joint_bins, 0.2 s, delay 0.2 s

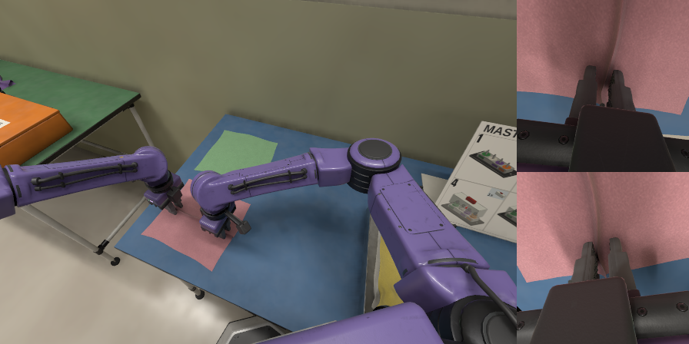R joints 86 16 80 101 -67 -96 63, 408 29 13, 0 0 -100, 79 -62 0, 17. L joints 111 33 49 96 -54 -71 -56, 520 171 13, 0 0 -100, -79 62 0, 17. Torso joints 741. Base. Head -12 50. Camera 124 -16 603, 63 -13 -77, -21 -98 0

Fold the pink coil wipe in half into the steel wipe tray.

128 128 128 128 128 128 128 37 128 128 128 128 128 128 128 36 128 128 128 128 128 128
